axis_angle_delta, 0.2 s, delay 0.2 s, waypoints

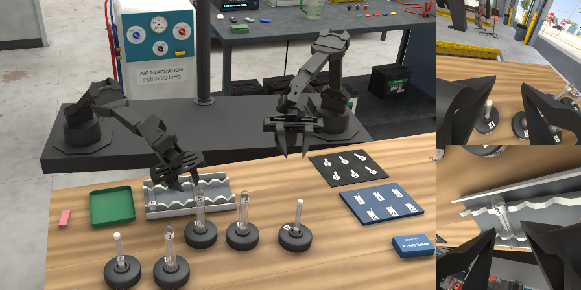R 488 -104 928, -28 31 -91, 5 -94 -33, 37. L 618 153 1108, 92 -15 -37, -16 -99 1, 38. Camera 1476 -137 1713, -83 10 -55, 11 99 1

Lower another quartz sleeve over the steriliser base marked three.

right position: -1.0 0.7 0.2; rotation: 0.51 0.68 0.53 4.1
left position: 0.0 0.0 -0.1; rotation: 0.70 0.62 -0.36 1.0
